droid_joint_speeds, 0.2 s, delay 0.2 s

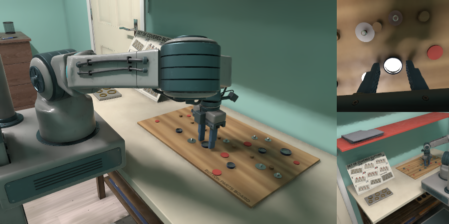R joints 75 76 76 123 -86 71 50, 453 -138 27, 0 0 -100, -8 -100 0, 44. Torso joints 511. Base. Camera -82 -683 484, 52 74 -43, 83 -56 2

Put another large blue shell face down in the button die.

[0.00, 0.00, 0.00, 0.00, 0.00, 0.00, 0.00, 0.73, 0.000, 0.000, 0.000, 0.00]
